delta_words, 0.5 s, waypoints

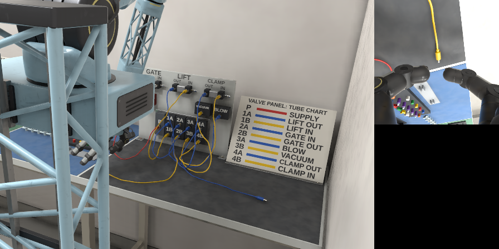R -266 590 1238, -25 96 11, -67 -9 -74, 19, tips 0 -23 158, 30 124 157, 0 20 160, -30 124 157. Camera 1528, 2 34 94, 100 -6 0

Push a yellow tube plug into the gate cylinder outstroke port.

R left 7 down 33 near 5 tipaway 1 ccw 6 tipleft 1t500500500i500501500m500501500r500500500
